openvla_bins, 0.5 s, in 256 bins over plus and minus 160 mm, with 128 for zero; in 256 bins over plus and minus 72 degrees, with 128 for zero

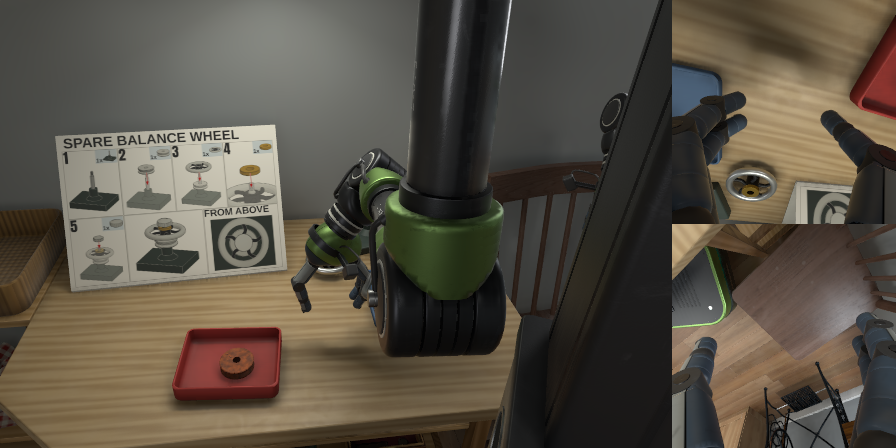R 484 40 933, -2 85 53, 37 -49 79, 126, tips 0 -75 146, 12 74 147, -12 74 147. L -7 131 860, -3 85 53, -97 11 -24, 70, tips 0 44 146, 12 -43 146, -12 -43 146. Base. Camera 640, 2 -85 -53

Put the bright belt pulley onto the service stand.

128 128 128 128 128 128 255 128 128 128 128 128 128 128 128 128 204 111 168 128 142 136 142 128 128 128 128 128 128 128 128 128 128 128 128
